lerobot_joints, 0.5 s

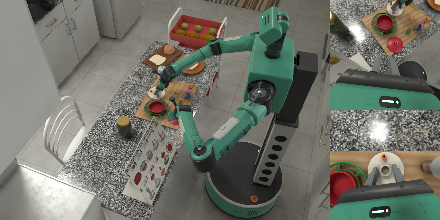R joints 53 26 -73 76 -144 64 51, 722 -143 43, 45 2 -89, 6 -100 1, 44. L joints 79 62 -101 125 -119 42 20, 510 182 200, 35 -45 -82, -79 -62 1, 22. Torso joints 714. Base. Camera 212 1365 1647, 19 -63 -75, -96 -27 -1
{"right_j1.pos": 52.5, "right_j2.pos": 25.7, "right_j3.pos": -72.5, "right_j4.pos": 76.3, "right_j5.pos": -143.5, "right_j6.pos": 63.5, "right_j7.pos": 50.6, "right_grip.pos": 40, "left_j1.pos": 78.6, "left_j2.pos": 61.9, "left_j3.pos": -101.4, "left_j4.pos": 125.2, "left_j5.pos": -118.8, "left_j6.pos": 42.5, "left_j7.pos": 20.3, "left_grip.pos": 20, "t1.pos": 714.3, "forward.pos": 0.0, "left.pos": 0.0, "turn_left.pos": 0.0}

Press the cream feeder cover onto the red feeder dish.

{"right_j1.pos": 52.4, "right_j2.pos": 25.6, "right_j3.pos": -72.6, "right_j4.pos": 75.9, "right_j5.pos": -143.5, "right_j6.pos": 63.3, "right_j7.pos": 50.5, "right_grip.pos": 25, "left_j1.pos": 78.6, "left_j2.pos": 61.9, "left_j3.pos": -101.4, "left_j4.pos": 125.2, "left_j5.pos": -118.8, "left_j6.pos": 42.5, "left_j7.pos": 20.3, "left_grip.pos": 20, "t1.pos": 714.3, "forward.pos": 0.0, "left.pos": 0.1, "turn_left.pos": 0.0}
